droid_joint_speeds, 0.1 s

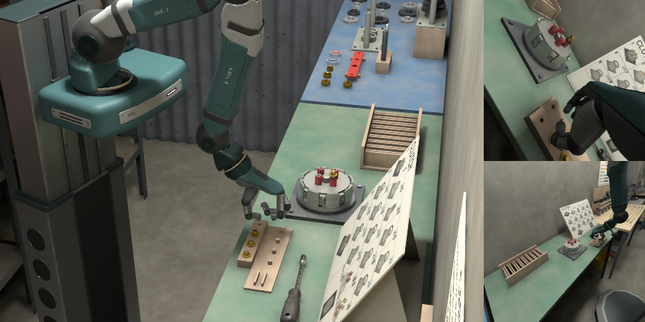R joints -18 59 138 -56 -19, 399 115 42, 11 -17 -98, 83 55 0, 10, tips 18 29 107, 18 65 108, 6 43 74. Torso joints 823. Base. Camera 1182 -1097 1041, -50 71 -50, 83 56 -2

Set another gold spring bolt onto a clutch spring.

[0.18, 0.14, 0.03, -0.16, -0.02, 0.90, 0.000, 0.000, 0.000, 0.000, 0.000, 0.000, 0.000, 0.000, 0.000, 0.000, 0.000, 0.000, 0.00]
